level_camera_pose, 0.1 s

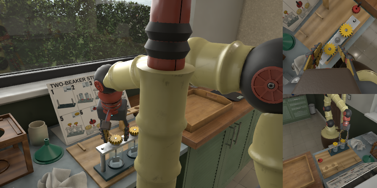R -78 442 664, 2 93 37, 100 0 -6, 60. Base. Camera 601, 1 38 93, 100 -4 0
R480611416502593537600500494060 B500500500

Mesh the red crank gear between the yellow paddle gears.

R481608416
